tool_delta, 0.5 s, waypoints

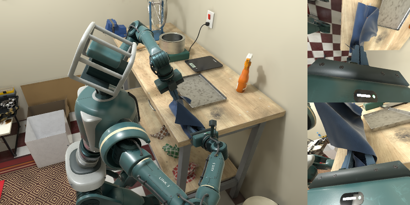R 177 742 773, -33 26 91, 94 0 34, 32. L 90 602 823, 34 93 12, 88 -36 32, 2. Base. Camera 1647, -1 61 79, 100 1 0

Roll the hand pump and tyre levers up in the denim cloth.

R500500500500500500499 L509458517512500500501 B500500500
